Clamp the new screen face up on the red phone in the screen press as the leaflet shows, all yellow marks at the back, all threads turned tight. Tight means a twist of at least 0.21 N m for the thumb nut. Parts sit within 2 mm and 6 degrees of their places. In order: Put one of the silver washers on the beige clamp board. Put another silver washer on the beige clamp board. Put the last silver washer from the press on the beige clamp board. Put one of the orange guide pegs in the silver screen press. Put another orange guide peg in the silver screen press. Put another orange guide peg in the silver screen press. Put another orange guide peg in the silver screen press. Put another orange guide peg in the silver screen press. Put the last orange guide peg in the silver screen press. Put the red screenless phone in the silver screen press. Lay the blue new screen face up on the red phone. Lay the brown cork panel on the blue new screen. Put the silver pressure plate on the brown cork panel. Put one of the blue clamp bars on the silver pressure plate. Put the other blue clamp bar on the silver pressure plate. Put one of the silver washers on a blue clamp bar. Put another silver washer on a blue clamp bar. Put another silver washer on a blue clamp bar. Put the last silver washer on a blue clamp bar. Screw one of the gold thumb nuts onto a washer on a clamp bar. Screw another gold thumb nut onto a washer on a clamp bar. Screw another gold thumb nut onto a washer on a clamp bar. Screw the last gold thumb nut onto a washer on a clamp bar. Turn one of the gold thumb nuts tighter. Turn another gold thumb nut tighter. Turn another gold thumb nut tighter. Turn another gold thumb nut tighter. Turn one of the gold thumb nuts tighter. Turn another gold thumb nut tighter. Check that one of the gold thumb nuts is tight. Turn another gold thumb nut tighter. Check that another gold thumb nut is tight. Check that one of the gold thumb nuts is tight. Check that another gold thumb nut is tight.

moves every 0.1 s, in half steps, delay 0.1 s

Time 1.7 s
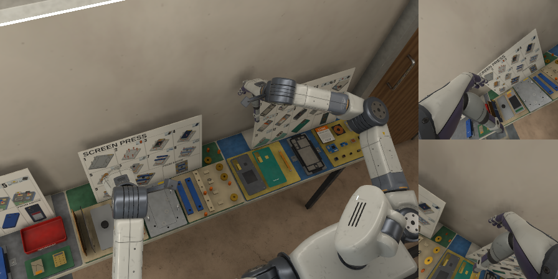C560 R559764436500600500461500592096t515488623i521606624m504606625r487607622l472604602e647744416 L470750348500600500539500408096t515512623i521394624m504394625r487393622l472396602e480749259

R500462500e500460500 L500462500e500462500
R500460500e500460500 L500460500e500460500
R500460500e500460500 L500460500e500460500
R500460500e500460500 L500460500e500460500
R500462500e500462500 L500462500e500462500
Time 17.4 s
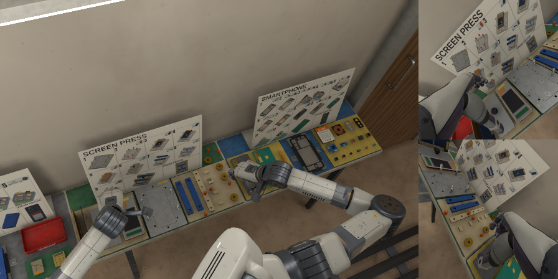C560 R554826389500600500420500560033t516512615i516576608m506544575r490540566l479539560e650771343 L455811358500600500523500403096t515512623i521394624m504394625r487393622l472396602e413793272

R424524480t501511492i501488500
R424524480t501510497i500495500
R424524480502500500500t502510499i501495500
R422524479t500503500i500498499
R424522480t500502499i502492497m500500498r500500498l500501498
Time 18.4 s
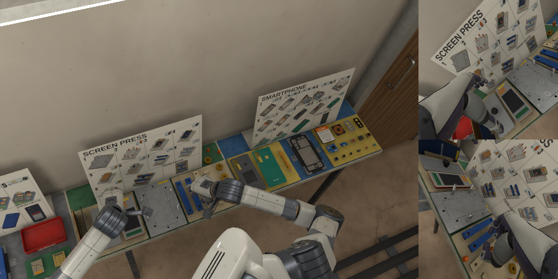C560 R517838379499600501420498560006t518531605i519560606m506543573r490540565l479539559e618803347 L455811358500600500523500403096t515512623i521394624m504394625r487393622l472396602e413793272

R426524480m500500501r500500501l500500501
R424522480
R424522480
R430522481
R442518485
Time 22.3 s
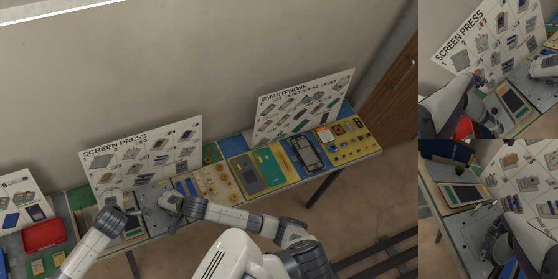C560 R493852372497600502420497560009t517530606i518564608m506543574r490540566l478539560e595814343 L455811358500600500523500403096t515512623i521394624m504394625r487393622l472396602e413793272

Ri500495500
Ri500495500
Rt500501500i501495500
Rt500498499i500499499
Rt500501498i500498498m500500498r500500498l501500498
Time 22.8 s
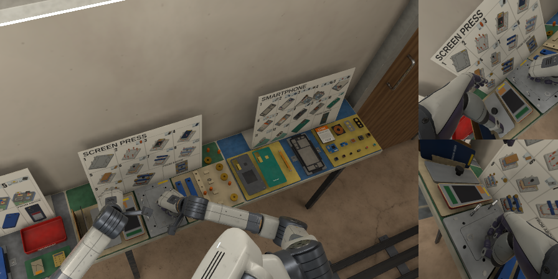C560 R493852372497600502420497560003t517533606i518559608m506543574r490540566l478539560e595814343 L455811358500600500523500403096t515512623i521394624m504394625r487393622l472396602e413793272

Ri500498498m500500497r500500497
R500502500t501503499i501496499m500500497r500500497l501500497
Rm500500497r500500497
R500504500t500503499m500500497r500500497l501500497
Rm500500497r500500497
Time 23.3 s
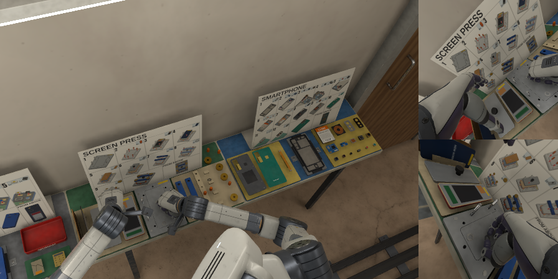C560 R493852373497600502420497560003t518533606i519559608m506543569r490540562l479539556e595814342 L455811358500600500523500403096t515512623i521394624m504394625r487393622l472396602e413793272

Rm500500497r500500497l500500498
hold
Rm500500497r500501498l500501498
hold
hold
R500488500m500501499r499501499l500501499
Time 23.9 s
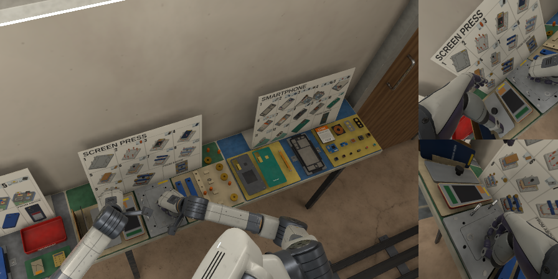C560 R493852372497600502420496560003t518533606i519559608m506544565r490540558l479540553e595814342 L456811358500600500523500403096t515512623i521394624m504394625r487393622l472396602e413793272

R500470500
R500444502
R504428501r500501499
R523422508500508500500
R550430516500518498500
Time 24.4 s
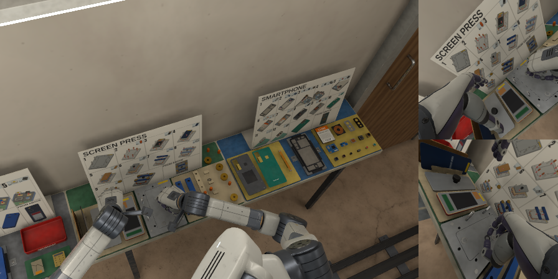C560 R494840373497600502421496562003t518533606i519559608m506544564r490542557l478541552e595812346 L455811358500600500523500403096t515512623i521394624m504394625r487393622l472396602e413793272

R579468527500528498500
R598506532500534500500
R606530535500538500500
R608534536500540500500e581490464
R608536536500540498500e576486466
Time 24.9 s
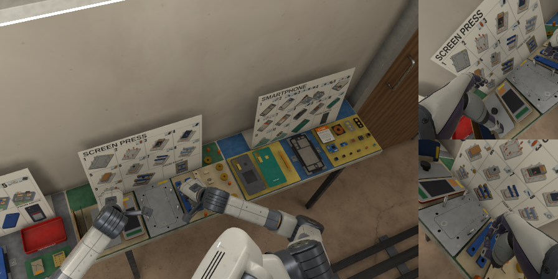C560 R516839381498600503441496581003t518533606i519559608m506544564r490542557l478541552e611810340 L456811358500600500523500403096t515512623i521394624m504394625r487393622l472396602e413793272

R608536536500540498500e573484463
R606534535500538500500e565484462
R604534535502538500500e558482465
R592532531502534498500
R571526524500528498500
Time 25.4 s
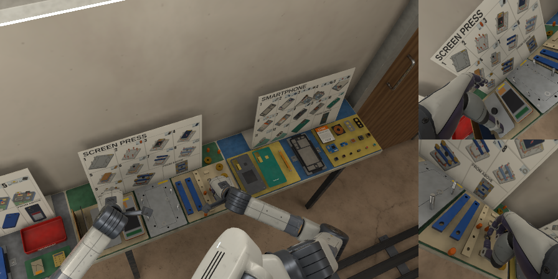C560 R542848389499600504469496595003t518533606i519559608m506544564r490542557l478541552e627806332 L456811358500600500523500403096t515512623i521394624m504394625r487393622l472396602e413793272

R544522515
R521522505500508500500
R506516501
R500510500
R500504500
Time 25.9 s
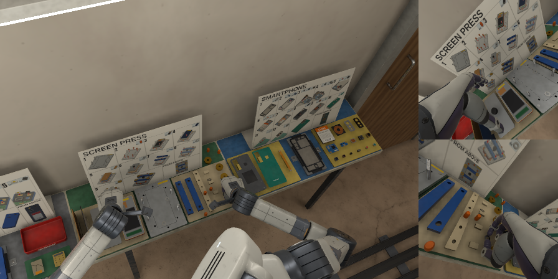C560 R547852391499600504477496597003t518533606i519559608m506544564r490542557l478541552e629806329 L455811358500600500523500403096t515512623i521394624m504394625r487393622l472396602e413793272

R500502500
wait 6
R502502498
R502504498
R500508498
R500510500
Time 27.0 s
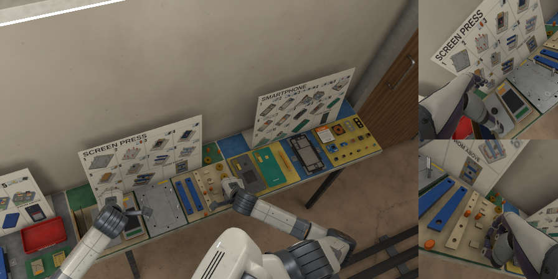C560 R548853391499600504477496597003t518533606i519559608m506544564r490542557l478541552e630806329 L455811358500600500523500403096t515512623i521394624m504394625r487393622l472396602e413793272

R500510498
R500508500
hold
R500500500
hold
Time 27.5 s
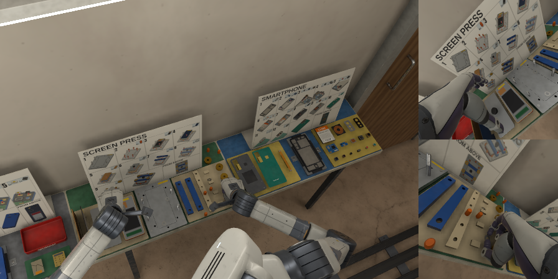C560 R548854391499600504477496597003t518533606i519559608m506544564r490542557l478541552e629806329 L455811357500600500523500403096t515512623i521394624m504394625r487393622l472396602e413793272

hold
hold
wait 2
Rt500501499i500498499
Rt500500501i500499500
Rt500498500i500502500
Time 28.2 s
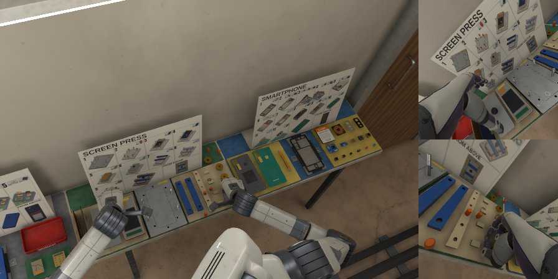C560 R548854391499600504477496597003t518533606i519559608m506544564r490542557l478541552e629806329 L455811358500600500523500403096t515512623i521394624m504394625r487393622l472396602e413793272

Rt500495501i500505500
Rt500495500
Rt500496501
Rt500498500
Rt500498500
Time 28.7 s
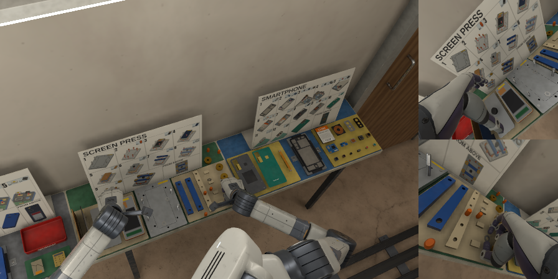C560 R548854391499600504477496597011t518528606i519564608m506544564r490542557l478541552e629806329 L455811358500600500523500403096t515512623i521394624m504394625r487393622l472396602e413793272

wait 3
R500490500
R496480497
R481464491t500501500i500501500m500499503r500500502l500500502
R462456482t500502500i499501500m500499506r500500504
R432458467m500499507r500499503l500498505
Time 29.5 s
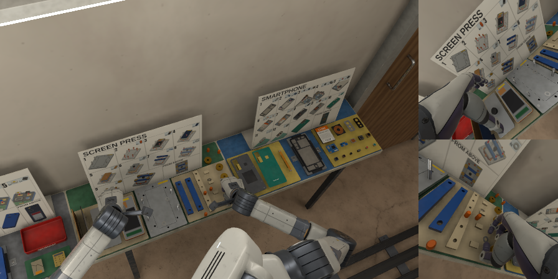C560 R546849390499600504477496597011t518528606i518564608m506544566r490542558l478541553e627807330 L456811358500600500523500403096t515512623i521394624m504394625r487393622l472396602e413793272

R408468453m500500506r500497504l500499503
R395476445m500500504r500498504l500500503
R393478446l501500502e397542508
R393478446e394536507
R393478446r500501502l500500501e390530505
